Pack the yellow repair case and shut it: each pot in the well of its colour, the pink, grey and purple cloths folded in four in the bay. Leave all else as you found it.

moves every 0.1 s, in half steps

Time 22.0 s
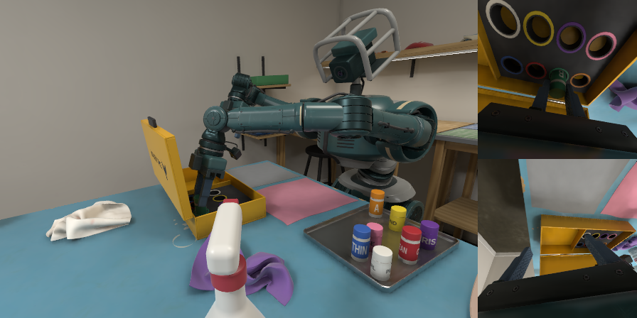C517 R483543479467587462576500435100e513511572 L468569399470594484546500411028e557518389

L500498500500500500507
hold
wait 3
L500490500
L500476500
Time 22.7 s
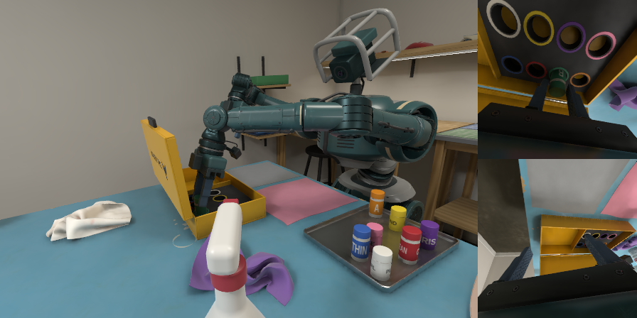C517 R483543479467587462576500435100e513511572 L468568399470594484546500411035e557518389

L502462500
L507454496
L523456486500496500500
L544466475498492500500
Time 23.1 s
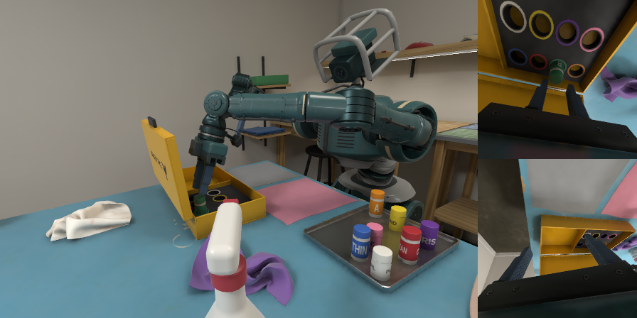C517 R483543480468587462576500435100e513511572 L470559398470594484547500412035e559513388

L564480465499488502500
L576494457499484502507e565474437
L580500457498484500500
L582500456500484500500
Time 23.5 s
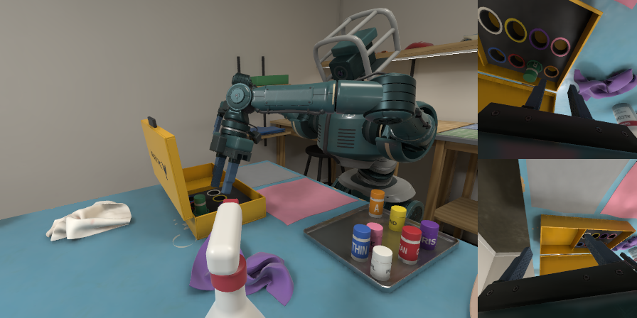C517 R483543479468587462576500435100e513511572 L485557389470593479556499417042e573508376

L582500456500484500500
L584500454498484500500
L584500456498484500500
L584500456499484502500
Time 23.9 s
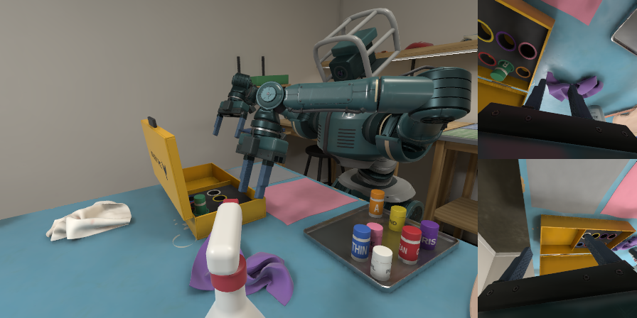C517 R483543479468587462576500435100e513511572 L503557379472593475565500424042e588508365

L584500454498482500500
L582500454498484500500e576506472
L582500456498484500500e578508475
L584500456498484500500e579516477
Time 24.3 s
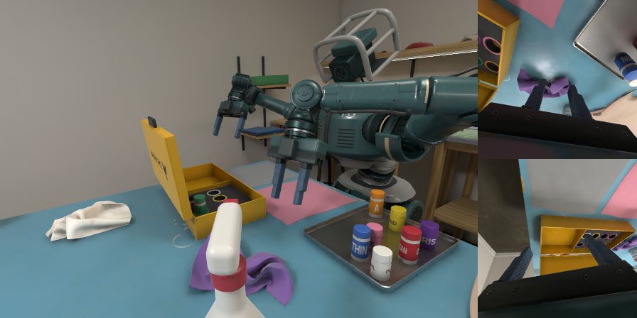C517 R483543479468587462576500435100e513511572 L521557369473592470574500433042e606509358

L584500456498484500500e578520482
L582502456500484500500
L582502456500484500500
L580502457498484500500
